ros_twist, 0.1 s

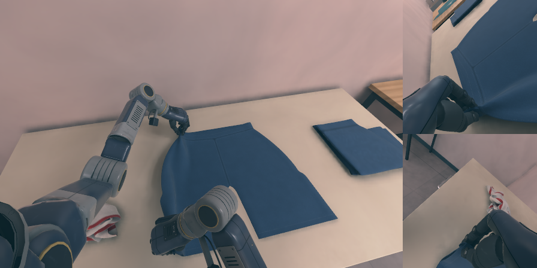R 183 101 889, 0 0 -100, -33 94 0, 0, tips 14 35 125, 21 50 126, 6 51 126, -13 47 122, -28 49 109. L 619 174 849, 0 0 -100, -33 94 0, 0, tips 16 -38 125, 22 -54 127, 4 -53 125, -12 -47 122, -27 -49 109. Base. Head 8 50. Camera 110 12 1464, 64 9 -77, 14 -99 0

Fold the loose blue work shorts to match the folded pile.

right_twist: {linear: {x: 0.032, y: -0.083, z: 0.086}, angular: {x: 0.00, y: 0.00, z: 0.00}}
right_gripper: {position: 0.000}
right_thumb: {thumb_x: 0.000, thumb_y: 0.000, thumb_z: 0.000}
right_index: {index_x: 0.000, index_y: 0.000, index_z: 0.000}
right_middle: {middle_x: 0.000, middle_y: 0.000, middle_z: 0.000}
right_ring: {ring_x: 0.000, ring_y: 0.000, ring_z: 0.000}
right_little: {little_x: 0.000, little_y: 0.000, little_z: 0.000}
left_twist: {linear: {x: 0.007, y: -0.017, z: 0.036}, angular: {x: 0.00, y: 0.00, z: 0.00}}
left_gripper: {position: 0.000}
left_thumb: {thumb_x: 0.000, thumb_y: 0.000, thumb_z: 0.000}
left_index: {index_x: 0.000, index_y: 0.000, index_z: 0.000}
left_middle: {middle_x: 0.000, middle_y: 0.000, middle_z: 0.000}
left_ring: {ring_x: 0.000, ring_y: 0.000, ring_z: 0.000}
left_little: {little_x: 0.000, little_y: 0.000, little_z: 0.000}
cmd_vel: {linear: {x: 0.000, y: 0.000}, angular: {z: 0.00}}
head: {pan: 0.00, tilt: 0.00}
